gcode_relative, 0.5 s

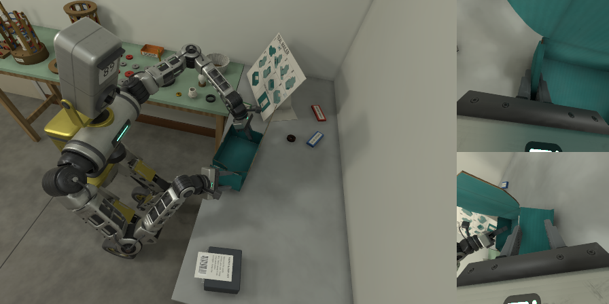R 505 12 91, 60 62 -51, 16 -71 -69, 45. L 545 313 39, 49 -6 -87, -14 -99 -1, 9. Base. Camera 571 -484 907, -10 61 -79, 97 24 7

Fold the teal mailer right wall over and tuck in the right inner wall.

T1 G91 G1 X4.8 Y64.8 Z-5.7 A0.6 B10.6 C-8.6 S44.8
T2 G91 G1 X0.2 Y0.4 Z0.5 A0.0 B0.0 C0.0 S5.3
